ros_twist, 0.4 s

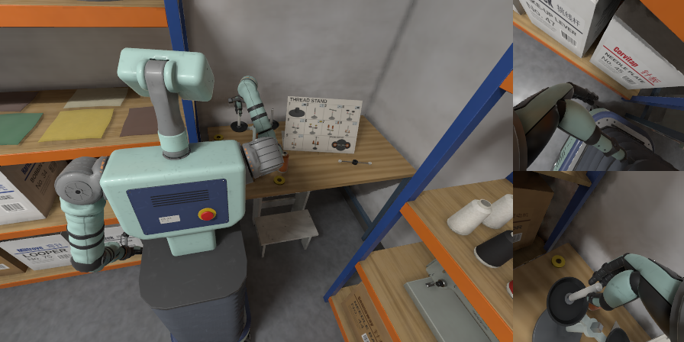R 569 -250 1022, -1 0 -100, 100 8 -1, 10, tips 11 28 104, 21 50 105, 5 50 104. L 195 261 505, 7 -90 -43, -42 -42 81, 81, tips 13 10 103, 18 -89 104, 3 -89 105. Base. Camera -460 -78 1657, 68 -19 -70, -21 -98 6

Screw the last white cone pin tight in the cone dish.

right_twist: {linear: {x: 0.001, y: 0.001, z: 0.000}, angular: {x: 0.01, y: -0.02, z: 0.56}}
right_gripper: {position: 0.021}
right_thumb: {thumb_x: 0.002, thumb_y: -0.011, thumb_z: 0.000}
right_index: {index_x: -0.001, index_y: 0.014, index_z: 0.000}
right_middle: {middle_x: 0.000, middle_y: 0.013, middle_z: 0.003}
left_twist: {linear: {x: 0.000, y: 0.000, z: 0.000}, angular: {x: 0.00, y: 0.00, z: 0.00}}
left_gripper: {position: 0.081}
left_thumb: {thumb_x: 0.000, thumb_y: 0.000, thumb_z: 0.000}
left_index: {index_x: 0.000, index_y: 0.000, index_z: 0.000}
left_middle: {middle_x: 0.000, middle_y: 0.000, middle_z: 0.000}
cmd_vel: {linear: {x: 0.000, y: 0.000}, angular: {z: 0.000}}
